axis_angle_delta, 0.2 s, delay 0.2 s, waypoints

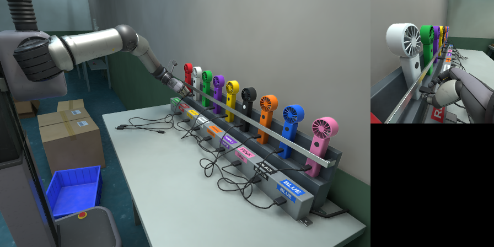R 647 -36 925, 73 -9 -67, -13 -99 -1, 10, tips 13 24 104, 12 55 105, 6 38 53, -8 36 48. Base. Camera 107 -941 1269, 45 78 -43, 87 -49 1

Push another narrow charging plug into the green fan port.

position: -2.7 0.4 1.5; rotation: 0.03 0.41 0.91 6.2; gripper: 1.4; thumb: 0.0 -0.5 0.1; index: -0.1 0.5 0.0; middle: -0.1 -0.2 0.8; ring: 0.0 -0.2 0.7
base: 0.0 0.0 0.0
